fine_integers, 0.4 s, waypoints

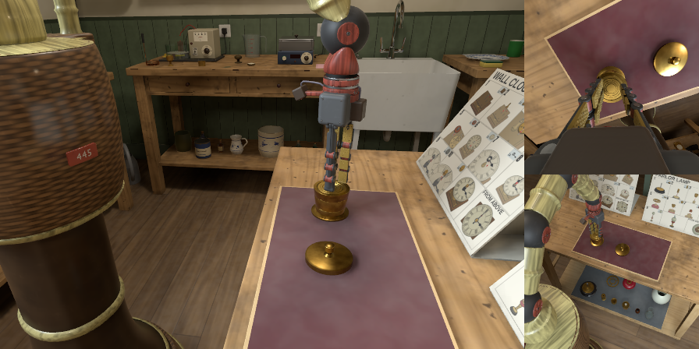R 602 273 898, 0 0 -100, 1 -100 0, 35. Camera 797 -368 1223, -44 78 -44, 87 48 -2
60235,27285,89772,-31408,-176,-9,3530

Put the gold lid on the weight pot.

65105,12629,89378,-31401,-168,-1,3530
